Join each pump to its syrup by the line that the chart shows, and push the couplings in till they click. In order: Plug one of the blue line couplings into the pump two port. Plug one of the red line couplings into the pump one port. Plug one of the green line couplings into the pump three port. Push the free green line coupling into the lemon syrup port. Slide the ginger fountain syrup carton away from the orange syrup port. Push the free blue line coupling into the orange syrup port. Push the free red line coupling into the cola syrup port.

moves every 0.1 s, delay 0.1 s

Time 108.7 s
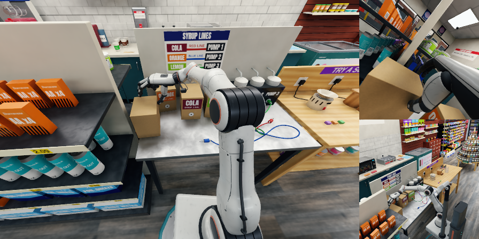C545 R454609403450586503414450506096t521508676i533625678m509625678r486557594l470555585e531548304

hold
hold
hold
R504491496t507511500i500497500m500498500
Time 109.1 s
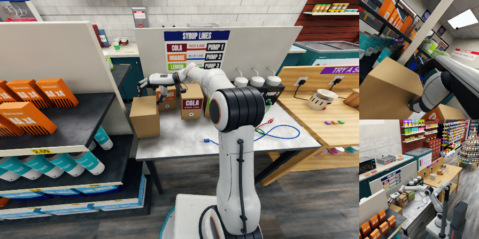C545 R453609402449586503414449506095t521509676i533625678m509625678r486557594l470555585e531548304

R515484496498502502500t502504500i500491500m500492500
R528480492499506500500t498499500i500487500m500488500
R539484488499510497500i500487500m500488500
R546492480497515495500i500488500m500488500
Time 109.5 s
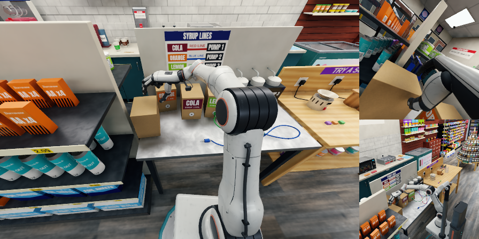C545 R462603400450586505414450511081t523512677i533613678m509615678r486557594l470555585e534545300

R548503474496519492500i500488500m500488500
R548508471495521491500i500489500m500488500
R547510471494521491500i500489500m500488500
R547511472493521492500t500507500i500499500m500499500r500500499
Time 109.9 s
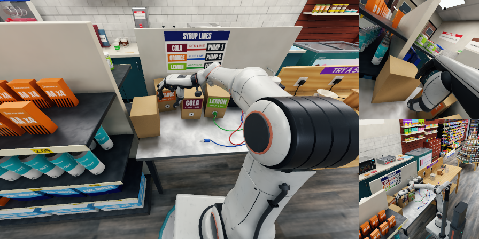C545 R483605390461591512417460539067t522510677i533598678m509599678r486557594l470555585e539535277

R547512473492520492500t500523499i499495499m500495498r500500497l501500497
R548513475491519492500t500505500i500497500m500497500r500499500l501500500
R547514477491519493500t500503500r500500501l500500501
R548516478490518494500t499503500
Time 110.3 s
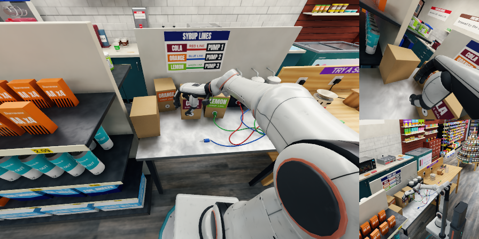C545 R505611379474596511431473567049t522523677i533593678m509594677r486557593l470555584e539533255

R548517479489518495500t500513500
R548518478489519495500t500515500
R548518477489519495500t500506500i500499500m500498500
R547519475491520496500t501517496i499491498m500491497r500500497l501500498
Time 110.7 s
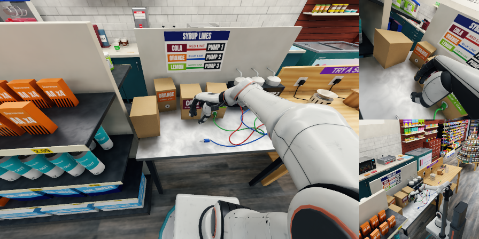C545 R526619369481598503453488587036t522535677i533592678m509593678r486557594l469555585e537534244

R546520474492521496500t500502500i500501500m500501500r499500500l501500500
R542523475493520496500t500503500i501500500m500501500r500500501
R535526479495518496500t501512498i500496499m500496499r500501498l500500498
R523528486496511497500t500499500i500501500m500501500r500500501l500500501
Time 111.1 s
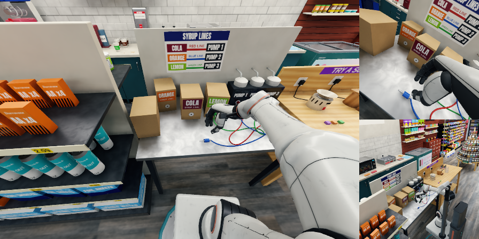C545 R544628358483599499481498598028t522541676i534590677m509591677r486557594l470555584e532536236

R511526492498505497500t499496501i500504501m500503501r500500501l500500501
R504516497
R501505499m500502501
hold
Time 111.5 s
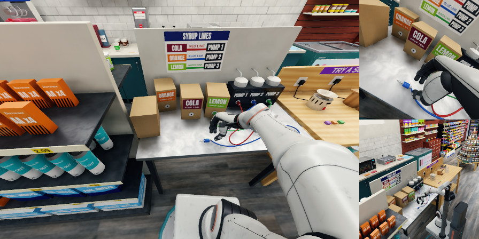C545 R549637355485599498489501599030t521541676i534592678m509592678r486557594l469555585e531536235

hold
hold
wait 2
R500500501
hold
